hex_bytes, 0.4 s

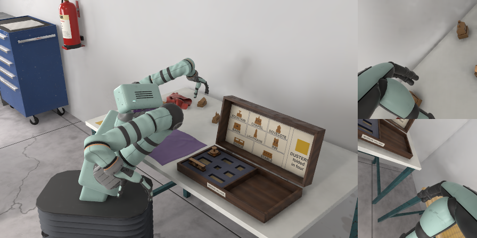R -160 768 1039, 0 100 0, 100 0 -10, 81, tips 13 -10 103, 18 89 104, 3 90 105. L 101 828 2029, 0 100 -1, -75 -1 -66, 76, tips 12 5 105, 18 -84 105, 3 -84 105. Base. Camera 953, -1 43 90, 100 3 0

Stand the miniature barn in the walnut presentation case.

80080080080080080000080080080080080080080080080057353091380C80156106580B8197FF8007F1800800800800800800800
